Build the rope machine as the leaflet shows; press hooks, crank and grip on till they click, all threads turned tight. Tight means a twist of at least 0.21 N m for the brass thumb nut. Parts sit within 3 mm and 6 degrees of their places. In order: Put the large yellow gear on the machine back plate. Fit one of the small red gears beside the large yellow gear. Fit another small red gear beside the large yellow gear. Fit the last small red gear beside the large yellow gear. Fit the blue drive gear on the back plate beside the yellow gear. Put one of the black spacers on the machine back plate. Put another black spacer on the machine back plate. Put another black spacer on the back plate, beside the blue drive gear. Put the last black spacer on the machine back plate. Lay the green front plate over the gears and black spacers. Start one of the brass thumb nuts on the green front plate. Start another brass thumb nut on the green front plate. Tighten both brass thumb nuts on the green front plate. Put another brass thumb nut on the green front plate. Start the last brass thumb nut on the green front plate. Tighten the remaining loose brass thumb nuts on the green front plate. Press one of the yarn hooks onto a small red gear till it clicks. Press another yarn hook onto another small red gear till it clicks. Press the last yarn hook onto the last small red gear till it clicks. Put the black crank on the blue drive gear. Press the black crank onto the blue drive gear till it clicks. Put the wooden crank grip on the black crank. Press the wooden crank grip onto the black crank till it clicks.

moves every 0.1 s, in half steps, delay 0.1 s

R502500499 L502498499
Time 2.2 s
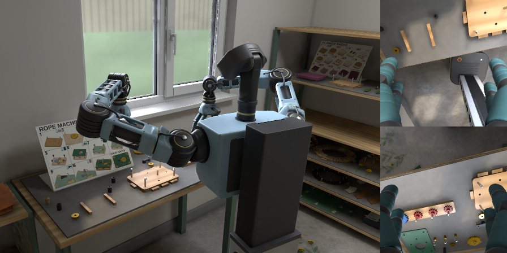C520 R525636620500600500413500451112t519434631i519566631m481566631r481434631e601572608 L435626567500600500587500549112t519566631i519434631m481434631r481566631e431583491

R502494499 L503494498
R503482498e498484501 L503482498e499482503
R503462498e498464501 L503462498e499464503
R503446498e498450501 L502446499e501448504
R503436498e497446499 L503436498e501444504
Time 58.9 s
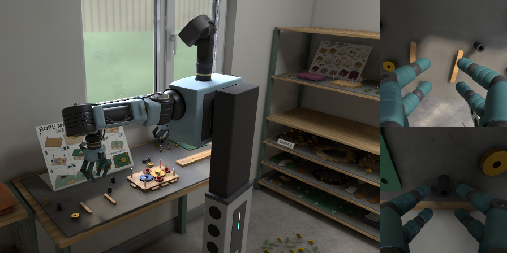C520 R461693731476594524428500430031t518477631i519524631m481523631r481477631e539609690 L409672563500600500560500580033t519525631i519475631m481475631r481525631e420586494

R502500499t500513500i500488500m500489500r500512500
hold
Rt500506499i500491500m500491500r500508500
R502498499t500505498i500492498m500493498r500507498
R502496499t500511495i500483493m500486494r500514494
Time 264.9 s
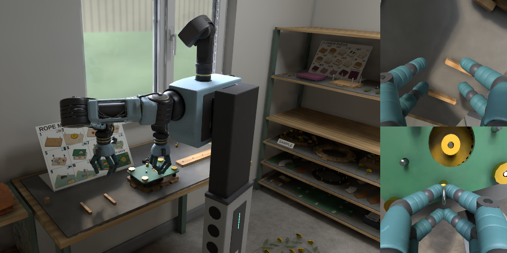C520 R473681600500600500592500540000t519493631i519508631m481505630r481494630e511628666 L415673577500600501593500464041t519529631i519471631m481471631r481529631e413584508

hold
Rt500512494i500481490m500484491r500516491
R503498501t500504498i500493497m500494497r500506497
R503500501t500499500i500501500m500501500r500499500
Rt500497500i500503500m500503500r500497500
Rt500495500i500505500m500505500r500495500
R503488501t500490500i500510499m500509500r500491500
R502468503i500508500m500509501r500491501
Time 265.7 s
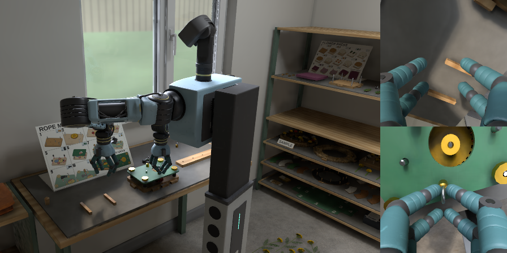C520 R473680600500600500592500540009t519487631i519513631m481510630r481489630e511628666 L415673577500600501593500464041t519529631i519471631m481471631r481529631e413584508

R497438517500504500500t500495500m500507501
R489414538500512500500e492458532
R479406574500524500500m500502500e505440554
R469412609500534500500r500499500
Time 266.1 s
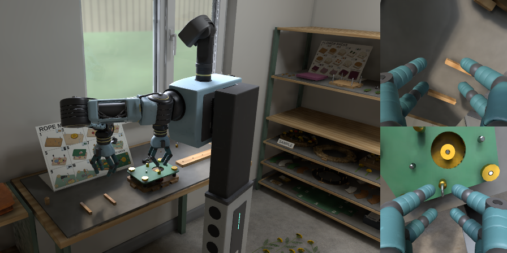C520 R471667606500600500594500534020t519482631i519518631m481517631r481483631e510621671 L415673577500600501593500464041t519529631i519471631m481471631r481529631e413585508

R465436636500542500500m500501500
R466460649500544500500
R471482653502546499500
R479492653502548499500
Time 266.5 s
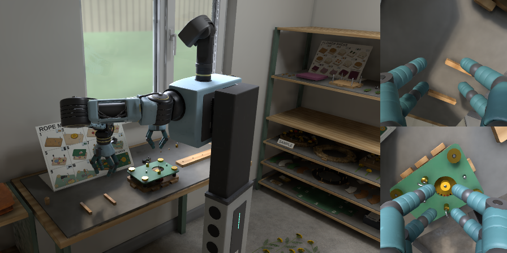C520 R465659631500600500600500508020t519482631i519518631m481518631r481483631e521614683 L415673577500600501593500464041t519529631i519471631m481471631r481529631e413585508

R488498652502548499500
R496500651503548501500
R510500649501548502500
R521500649501546502500
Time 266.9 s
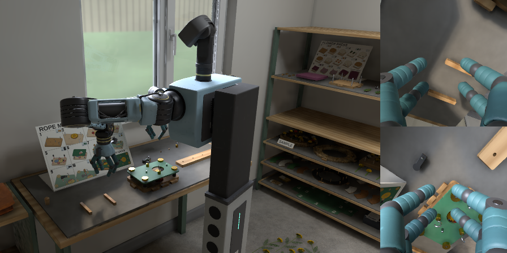C520 R464659658500600499598500479020t519482631i519518631m481518631r481483631e533610689 L415673577500600501593500464041t519529631i519471631m481471631r481529631e413585508

R533506648503546501500
R542516647502548499500
R552544645502548499500
R560574642503546501500
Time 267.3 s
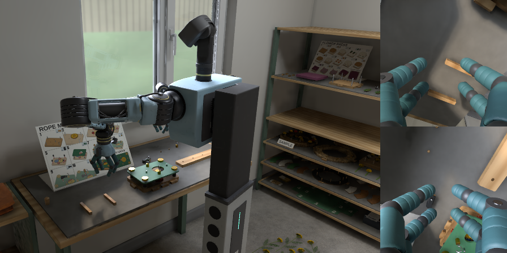C520 R470662684500600499588499452020t519482631i519518631m481518631r481483631e547606692 L415673577500600501593500464041t519529631i519471631m481471631r481529631e413585508

R565598639503546501500
R567608631503542501500
R555592602503534501500
R542566571503524501500
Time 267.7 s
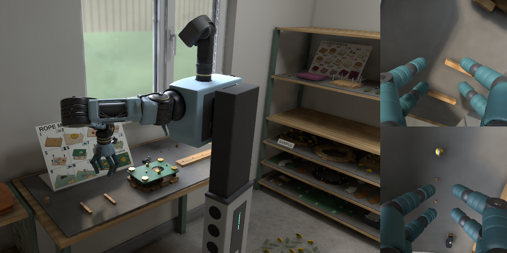C520 R481679707500600499572499431020t519482631i519518631m481518631r481482631e555608691 L415673577500600501593500464041t519529631i519471631m481471631r481529631e413585508

R523536535
R510516512
hold
hold
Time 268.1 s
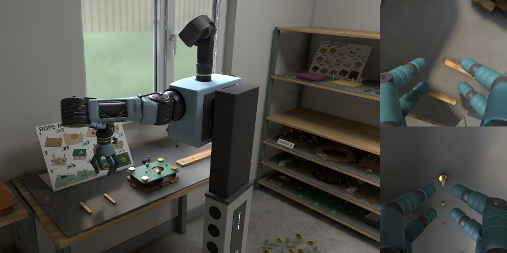C520 R484684712500600500568500427020t519482631i519518631m481518631r481482631e555609690 L415673577500600501593500464041t519529631i519471631m481471631r481529631e413585508

hold
hold
hold
R498498497
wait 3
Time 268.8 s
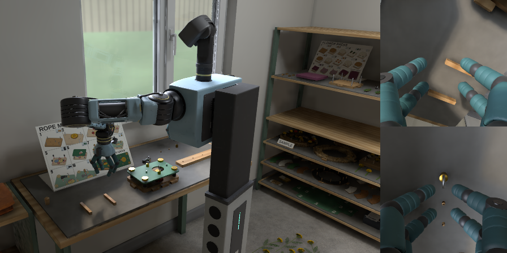C520 R484684712500600500569500427020t519482631i519518631m481518631r481482631e555609690 L415673577500600501593500464041t519529631i519471631m481471631r481529631e413585508

hold
R503514498
R503530498
R503544498
R501548497
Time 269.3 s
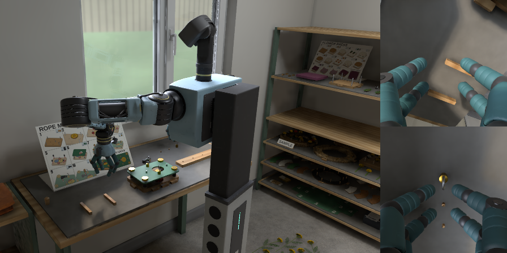C520 R484687711500600500569500427020t519482631i519518631m481518631r481482631e554611690 L415673577500600501593500464041t519529631i519471631m481471631r481529631e413585508

R502540499
R502528499
hold
R502504499
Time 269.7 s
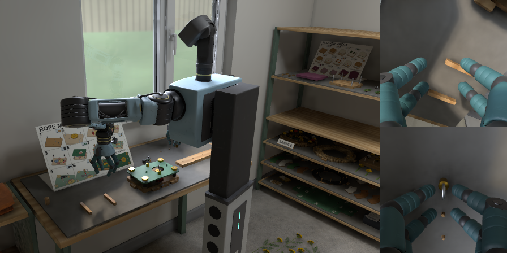C520 R484694711500600500569500427020t519482631i519518631m481518631r481482631e553613689 L415673577500600501593500464041t519529631i519471631m481471631r481529631e413585508

hold
hold
R502500499t500504500i500495500m500495500r500504500
hold
Rt500504500r500504500
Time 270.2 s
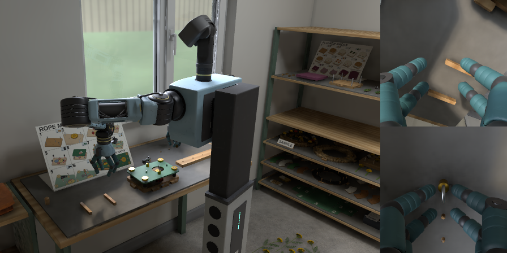C520 R484694712500600500569500427014t519485631i519515631m481515631r481485631e553613689 L415673577500600501593500464041t519529631i519471631m481471631r481529631e413585508

Rt500504500i500495500m500495500r500504500
Rt500504500i500495500m500495500r500504500
Rt500504500i500495500r500504500
Rt500504500i500495500m500495500r500504500
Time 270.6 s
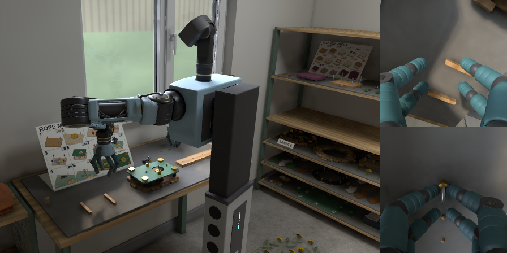C520 R484694711500600500569500427004t519489631i519510631m481510631r481489631e553613689 L415673577500600501593500464041t519529631i519471631m481471631r481529631e413585508

Rt500504500i500495500m500495500r500504500
Rt500505500i500495500m500495500r500504500
Rt499500500i500499499r500504500
R502498499t500504498i500493497m500495498r500504498
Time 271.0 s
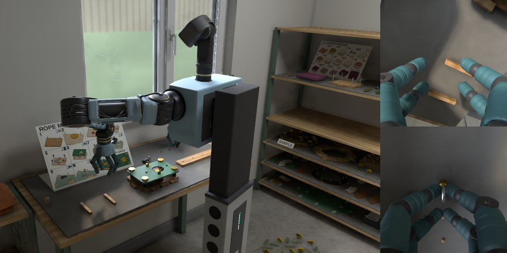C520 R484694712500600500569500427001t519491632i519509632m481506631r481492631e553613689 L415673577500600501593500464041t519529631i519471631m481471631r481529631e413585508

R502496499t500510495i500483492m500486493r500513493
Rt500516491i500476486m500478486r500522487
R502492499t500517491i500475485m500476485r500523486
R501480497i500475485
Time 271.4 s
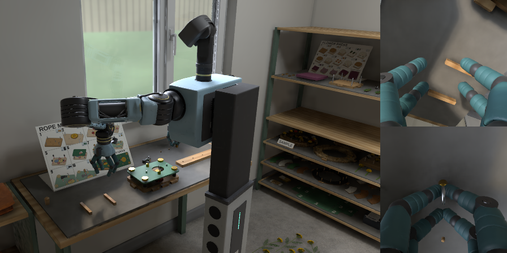C520 R484694712500600500569500427000t519493630i519507631m481504630r481494630e553613689 L415673577500600501593500464041t519529631i519471631m481471631r481529631e413585508

R502464496
R507436486500488500500
R515416468500472500500
R530412440500444500500
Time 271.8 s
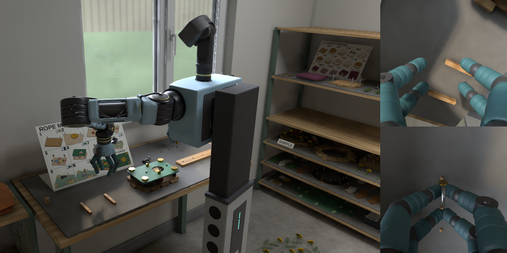C520 R485684709500600500573500432000t519493630i519507631m481504630r481494630e557609690 L415673578500600500593500464041t519529631i519471631m481471631r481529631e413585508

R544422414500418500500
R553450395499396498500
R557476386499386498500
R554496385498382497500
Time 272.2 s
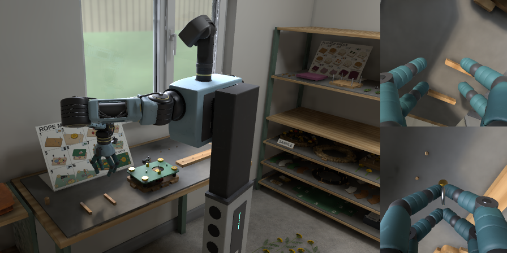C520 R493674693499600501598501481000t519493630i519507631m481504630r481494630e568602690 L415673577500600501593500464041t519529631i519471631m481471631r481529631e413585508

R549502389498382497500
R539504393496380498500
R531504398497380499500
R521504400497380499500
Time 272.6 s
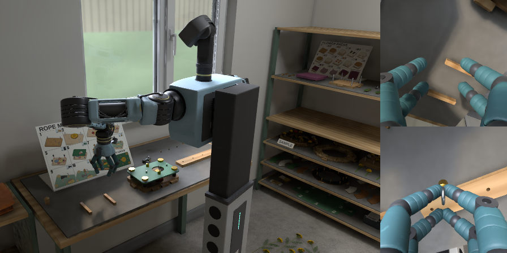C520 R500675674500600501586500551000t519493630i519507631m481504630r481494630e573600689 L415673577500600501593500464041t519529631i519471631m481471631r481529631e413585508

R511504404499382498500
R497504408499382498500
R487504411499382498500
R473504412497382499500e436542504
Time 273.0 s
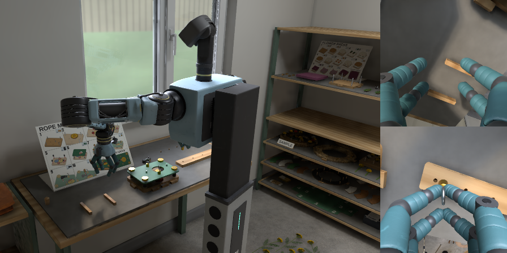C520 R500675658500600501530499596000t519493630i519507631m481504630r481494630e568605689 L415673577500600501593500464041t519529631i519471631m481471631r481529631e413585508

R463504414498384501500e420542502
R451502415498384501500
R444502415500384500500
R438502416500386500500
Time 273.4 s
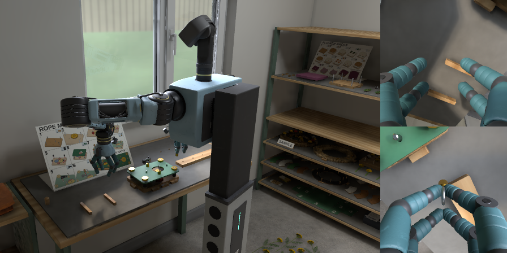C520 R492676643500600500459500591000t519493630i519507631m481504630r481494630e552613689 L415673577500600500593500464041t519529631i519471631m481471631r481529631e413585508

R437504422498394501500
R447502437498416501500
R463500455498440501500
R482500476500468500500
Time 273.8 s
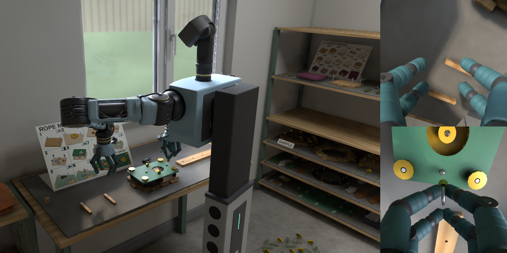C520 R481677631500600500417500556000t519493630i519507631m481504630r481494630e535617686 L415673577500600501593500464041t519529631i519471631m481471631r481529631e413585508

hold
R502500499498496501500
hold
hold
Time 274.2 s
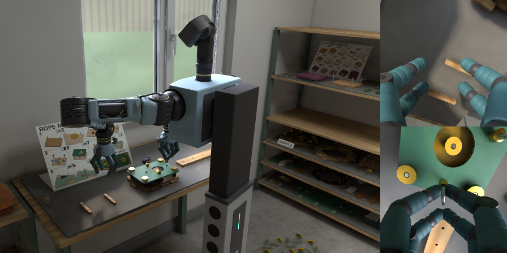C520 R481677630500600500414500551000t519493630i519507631m481504630r481494630e533618685 L415673577500600501593500464041t519529631i519471631m481471631r481529631e413585508

R502500499500502500500
R502500499504508499500
R503504498508512497500
R503506498
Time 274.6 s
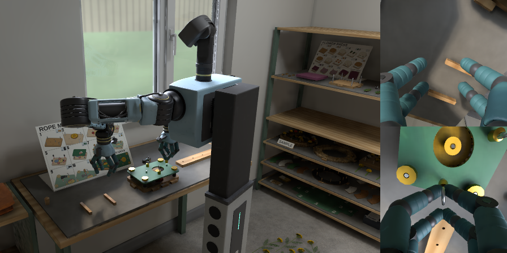C520 R481677630501600502416500554000t519493630i519507631m481504630r481494630e532618685 L415673577500600501593500464041t519529631i519471631m481471631r481529631e413585508

R503510498503506498500
R502512499
R502512499
R503512501
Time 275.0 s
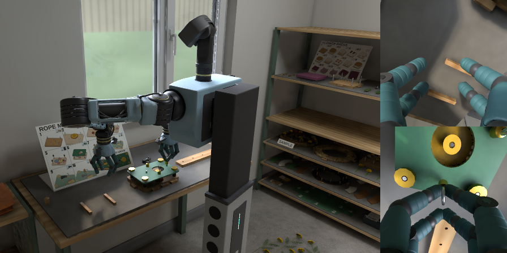C520 R481679630502600503417500556000t519493630i519507631m481504630r481494630e532619684 L415673577500600501593500464041t519529631i519471631m481471631r481529631e413585508

R503510501
R503508501
hold
hold
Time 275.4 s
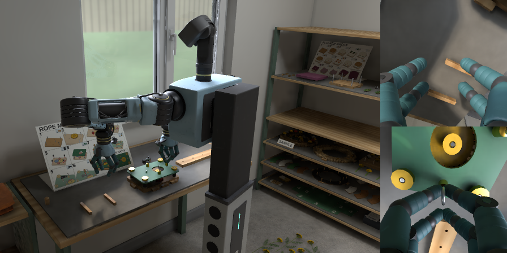C520 R481681630502600503417500556000t519493630i519507631m481504630r481494630e532620684 L415673577500600501593500464041t519529631i519471631m481471631r481529631e413585508

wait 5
R503498501
Ri499475485
Ri499475485
Ri499475485
Ri499475485
R503502501i499475485
R503506501i499475485
R503510501i499475485
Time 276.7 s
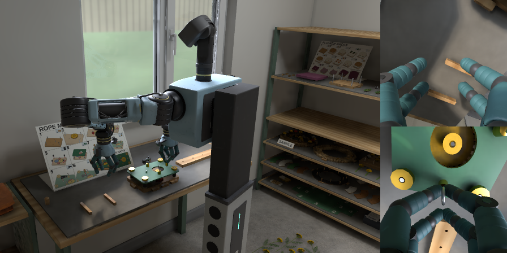C520 R481681630502600503417500556000t519493630i519507631m481504630r481494630e532620684 L415673577500600501593500464041t519529631i519471631m481471631r481529631e413585508

R503514501i499475485
R503518501i498475485
R503522501i498475485
R503522501
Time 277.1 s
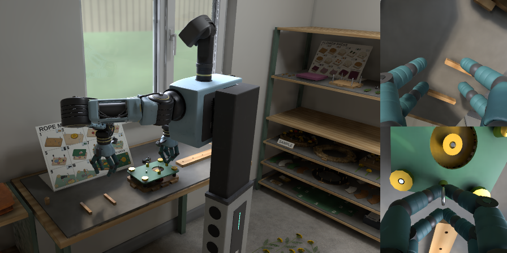C520 R481682630501600503417499556000t518492630i519507631m481504630r481494630e532620684 L415673577500600501593500464041t519529631i519471631m481471631r481529631e413585508

R503524501
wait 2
R503518501
R503512501
R503506501
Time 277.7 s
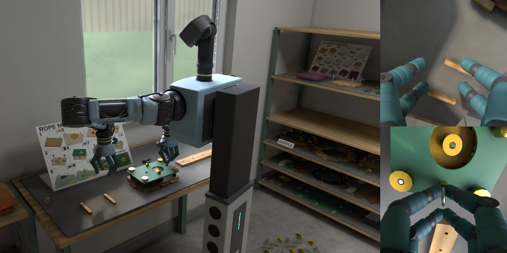C520 R481682630501600502417499556000t518492630i519507630m481504630r481494630e533620684 L415673577500600501593500464041t519529631i519471631m481471631r481529631e413585508

R503498501
R503494501
R503492501
R503490501
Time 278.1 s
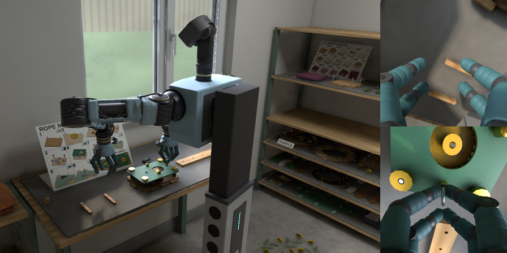C520 R481681630502600503417500556000t519492630i519507631m481504630r481494630e532620684 L415673577500600501593500464041t519529631i519471631m481471631r481529631e413585508

hold
hold
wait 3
Rt500508496i500487493m500488493r500512494
R502498499t500501500i500501500m500499500r500499500
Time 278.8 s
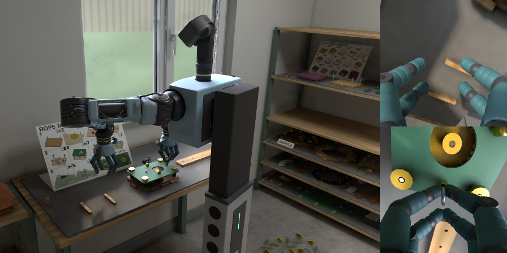C520 R481681630502600503417500556000t519492630i519507631m481504630r481494630e532619684 L415673577500600501593500464041t519529631i519471631m481471631r481529631e413585508

R502500499t500498500i500502500m500502500r500498500
Rt500496500i500504500m500504500r500496500
R503488501t500489500i500511500m500513500r500491500
R503470501t500483500i500517499m500517500r500485500
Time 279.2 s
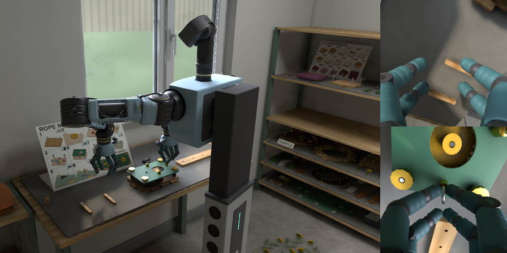C520 R481680630502600503417500556008t519487631i519512631m481509631r481489630e532619684 L415673577500600501593500464041t519529631i519471631m481471631r481529631e413585508

R503444501t500488500i500513499m500515500
R503428501t500494500i500508500
R504434502500504500500r500496500
R504454507500514500500m500502500
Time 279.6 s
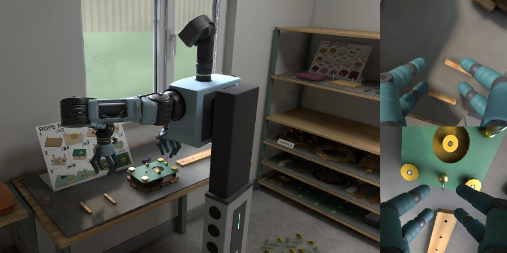C520 R481669630501600503418499557032t519476631i519524631m481523631r481477631e531616686 L415673577500600501593500464041t519529631i519471631m481471631r481529631e413585508

R506480520500536500500
R508502531500560500500
R510516544500586500500
R509522549500602500500
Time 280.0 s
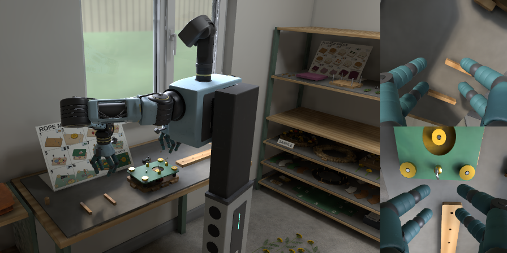C520 R482668635502600502440500580033t519476631i519525631m481524631r481476631e535615687 L415673577500600501593500464041t519529631i519471631m481471631r481529631e413585508

R504522550500610500500
R500524548501614502500
R493524543501614502500
R485524539501614502500
